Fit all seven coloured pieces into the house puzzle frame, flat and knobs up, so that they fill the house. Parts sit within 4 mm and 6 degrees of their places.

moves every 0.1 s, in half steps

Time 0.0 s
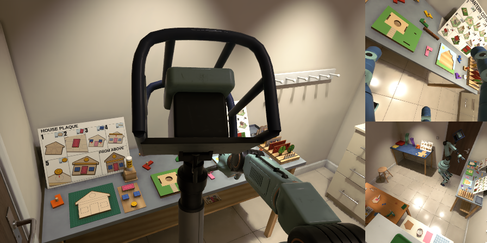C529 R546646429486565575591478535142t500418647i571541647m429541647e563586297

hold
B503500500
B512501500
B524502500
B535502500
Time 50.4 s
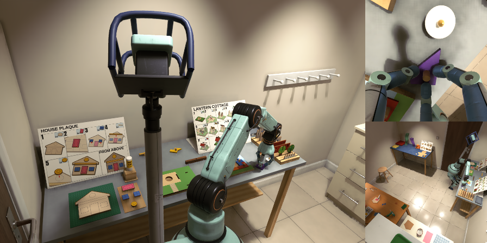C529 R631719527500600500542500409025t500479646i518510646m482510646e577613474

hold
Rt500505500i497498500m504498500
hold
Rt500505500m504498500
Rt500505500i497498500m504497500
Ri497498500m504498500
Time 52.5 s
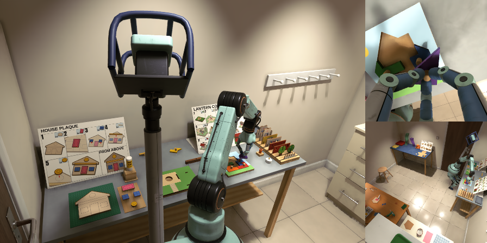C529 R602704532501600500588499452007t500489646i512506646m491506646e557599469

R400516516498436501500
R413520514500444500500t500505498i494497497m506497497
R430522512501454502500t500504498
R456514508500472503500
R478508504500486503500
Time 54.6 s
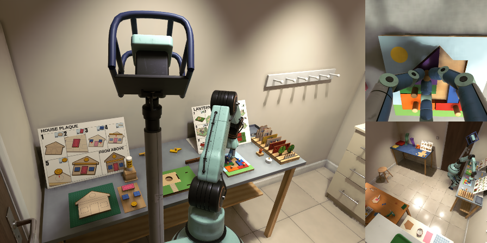C529 R579716534498600500600502493007t500489646i512506645m491506646e550600473

hold
R499502498
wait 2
R500502500i495498498m504497498
Rt500501499i498499499m501499499
Rt500499500i501501500m499501500
Rt500497500i503502500m497502500
Rt500495500i504502500m496503500
Rt500491500i507504500m493504500
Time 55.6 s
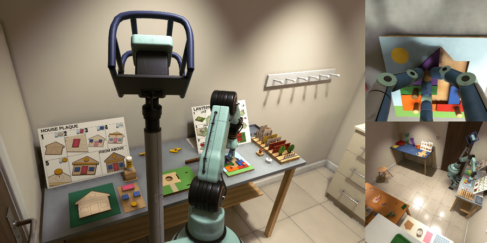C529 R579717534498600500600502493013t500486646i514508646m488507646e549600473

Ri504502501m494503501
Rt500496501
R500498500
R500490500
R499480498m499500500
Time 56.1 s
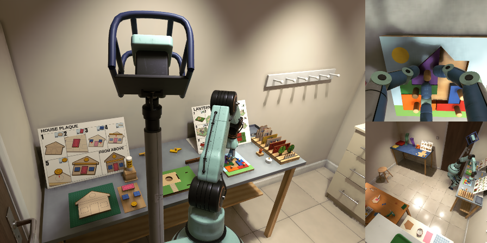C529 R579716534498600500600502493025t500479647i518510647m483510647e549599473

R496470498
R491466492
R477472475499502498500
R458480456499504498500
R438486439500506500500
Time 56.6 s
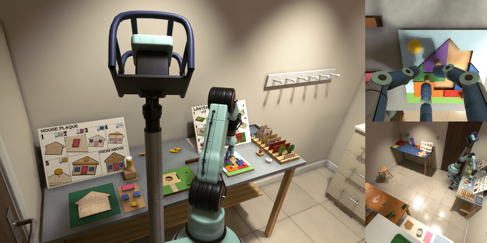C529 R575709530499600500600501492025t500479647i518510647m482510647e545593466

R428494426500506500500
R422502421500504500500
R422510421499504498500
R433516430499506498500
R447518445
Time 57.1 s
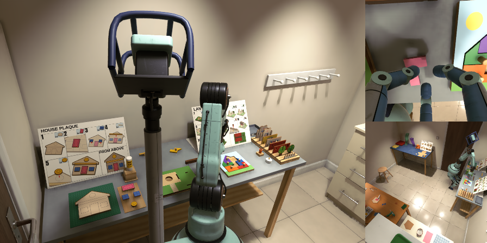C529 R554710508501600501599499487025t500479647i518510647m482510647e534584451

R467514465498502501500
R483508483
R494504495
hold
hold
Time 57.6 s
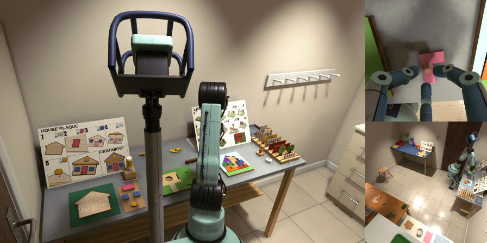C529 R549712503501600500599499486025t500479647i518510647m482510647e533583448

hold
R501516502
R503530500
R503532500
R501524502
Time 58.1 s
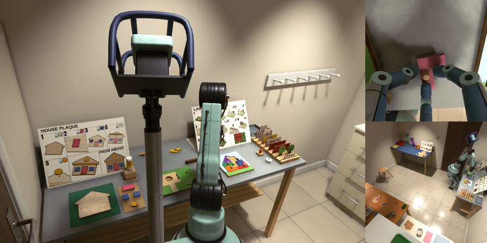C529 R549717504500600500599500486025t500479647i518510647m482510647e534584453

R500512500
hold
hold
Rt500506500i496498500m504498500
hold
Rt500506500i496498500m504498500
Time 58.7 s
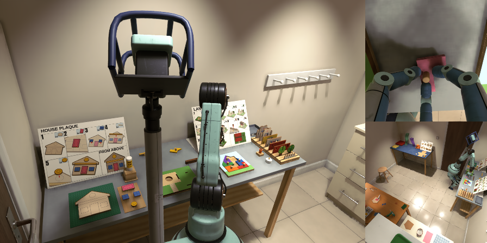C529 R549718504500600500599500486021t500482647i517510647m483510647e534585454

Rt500504500i495498500m504497500
Rt500502499i499499499m501499499
Rt500505497i494497497m506497497
R500498500t500501500i498499500m502499500
R500488500t500504499i496498499m505498499
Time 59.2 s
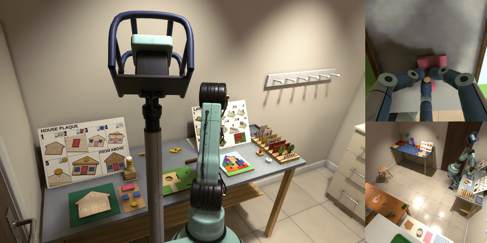C529 R549718504500600500599500486009t500489646i512507645m488507646e534585454

R500478500t500507497i491495496m509495496
R501466502500498500500t500510495i488493493m512493493
R504458502500492500500t500507496i490494494m509494494
R512460506500474500500t500505497i492496495m508495495
R521466512500456500500t500505498i493496496m507496496
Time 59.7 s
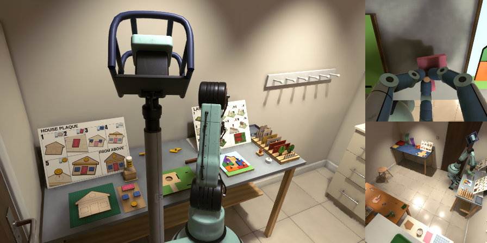C529 R550709504500600500600500495007t500490645i510506645m489506646e533582447

R530472517500438500500
R535476521500424500500t500506497i492495495m508496495
R539484523500418500500i492496496
R539490523500416500500m508496496
R542496524500414500500
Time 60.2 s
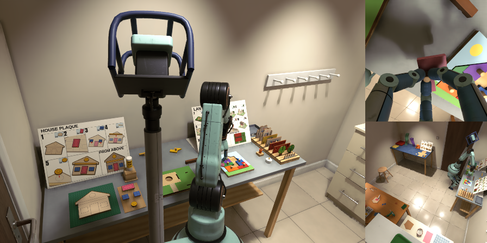C529 R560703510500600500579500561007t500490646i511506645m489506645e536583449

R541498522500416500500t500506497i491495495m509495495
R541500525500414500500
R541500525502416499500
R539500523502416499500
R539500523500416497500
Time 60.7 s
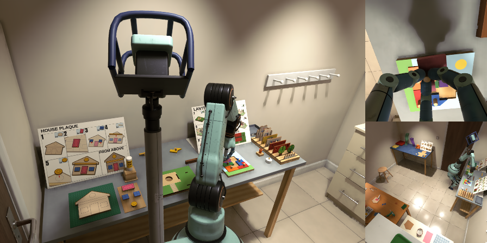C529 R571703516499600500511500599007t500490645i511506645m489506645e541586455

R541500522500416497500
R541500522500416500500
R539502523500414500500
R539506523500414500500
R539512523502414499500
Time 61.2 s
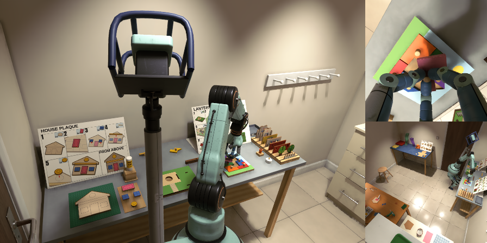C529 R582704523499600499436500577007t500490645i511506645m489506645e547590461

R541516522502418499500
R534518519502428499500
R527520517500442500500
R517514510500464500500
R508508504502482499500
